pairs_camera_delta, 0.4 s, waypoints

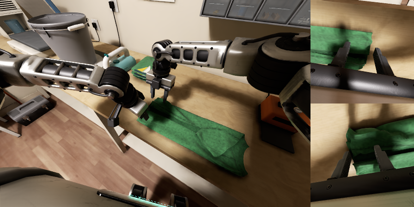R 17 -28 513, -5 73 69, 88 36 -32, 52. L -60 42 453, 19 45 87, -77 -48 42, 52. Base. Head 12 49. Camera 428, 0 -66 -76

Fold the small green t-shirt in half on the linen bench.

R: position x=-2 y=+4 z=+12 rotation rx=-0.4 ry=+1.0 rz=+1.7 | L: position x=+13 y=+9 z=+8 rotation rx=+2.2 ry=-4.9 rz=-7.9 | base forward=+0 left=+0 turn_left=+0.0 | head pan=+0.0 tilt=+0.1
